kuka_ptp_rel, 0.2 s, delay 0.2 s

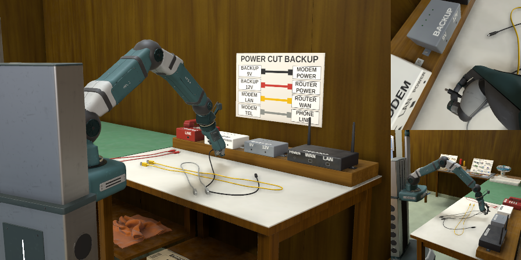R joints 9 50 78 27 117, 764 -91 56, 66 44 -61, -19 -69 -70, 0, tips 19 35 106, 19 56 108, 6 45 63. Torso joints 575. Base. Camera -864 -817 453, 88 44 -17, 45 -89 -1

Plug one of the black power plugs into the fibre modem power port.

PTP_REL {A1 -0.04, A2 0.20, A3 -0.32, A4 0.17, A5 0.29}
GRIP(0.3)
SET_thumb({thumb_x 0.0, thumb_y -1.9, thumb_z 1.4})
SET_index({index_x -0.5, index_y 2.4, index_z 2.4})
